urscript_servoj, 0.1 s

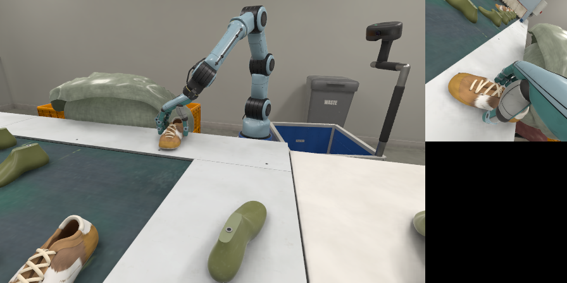R joints -57 1 24 102 -49 46 96, 658 435 40, 0 0 -100, 99 -12 0, 87, tips 18 5 149, 25 109 150, 5 112 149, -15 111 145, -33 111 128. Camera 464 1353 363, 3 -93 -37, -100 -4 2
servoj([-0.9906, 0.0161, 0.4219, 1.7758, -0.8486, 0.8083, 1.6803])
rq_move(60)
set_thumb([0.018, 0.005, 0.149])
set_index([0.025, 0.109, 0.150])
set_middle([0.005, 0.112, 0.149])
set_ring([-0.015, 0.111, 0.145])
set_little([-0.033, 0.111, 0.128])

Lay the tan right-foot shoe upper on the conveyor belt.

servoj([-0.9907, 0.0222, 0.4410, 1.7794, -0.8709, 0.7892, 1.7134])
rq_move(54)
set_thumb([0.018, 0.003, 0.149])
set_index([0.025, 0.110, 0.149])
set_middle([0.005, 0.109, 0.149])
set_ring([-0.015, 0.110, 0.145])
